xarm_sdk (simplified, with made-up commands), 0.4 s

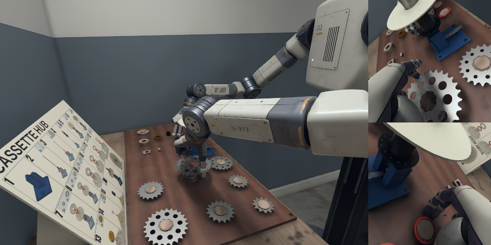R 600 -85 849, 1 1 -100, 57 82 1, 54, tips 15 12 124, 24 81 125, 7 82 125, -10 40 66, -21 39 59. L 531 183 880, -4 -1 -100, -46 89 1, 96, tips 15 5 124, 25 -134 107, 5 -121 122, -10 -40 66, -22 -39 59. Base. Camera 488 693 1210, 13 -93 -34, -99 -13 -5
right.set_servo_cartesian([599.5, -84.6, 849.1, 179.4, 0.1, 145.3])
right.set_gripper_position(479)
right.move_thumb(15.1, 12.5, 124.4)
right.move_index(24.2, 81.5, 125.5)
right.move_middle(6.6, 81.6, 125.3)
right.move_ring(-9.7, 40.3, 65.7)
right.move_little(-21.3, 38.9, 59.4)
left.set_servo_cartesian([531.0, 182.8, 879.9, 179.5, -2.1, -152.7])
left.set_gripper_position(850)
left.move_thumb(15.1, 5.4, 123.9)
left.move_index(24.7, -134.3, 107.0)
left.move_middle(4.7, -120.5, 122.1)
left.move_ring(-9.8, -40.3, 65.7)
left.move_little(-21.6, -39.4, 59.4)
base.move(0.0, 0.0, 0.0)

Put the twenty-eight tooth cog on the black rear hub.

right.set_servo_cartesian([599.1, -84.8, 849.4, 179.4, 0.1, 145.3])
right.move_thumb(15.0, 12.0, 123.7)
right.move_index(24.2, 81.6, 125.6)
right.move_middle(6.6, 81.5, 125.0)
right.move_ring(-9.8, 40.3, 65.5)
right.move_little(-21.0, 39.0, 59.0)
left.set_servo_cartesian([530.4, 166.2, 969.4, 179.9, -1.8, -149.7])
left.move_thumb(13.7, -5.5, 125.1)
left.move_index(24.9, -136.3, 105.1)
left.move_middle(5.4, -104.4, 126.3)
left.move_ring(-9.9, -40.3, 65.3)
left.move_little(-21.4, -39.4, 58.9)
base.move(0.0, -0.1, 0.0)
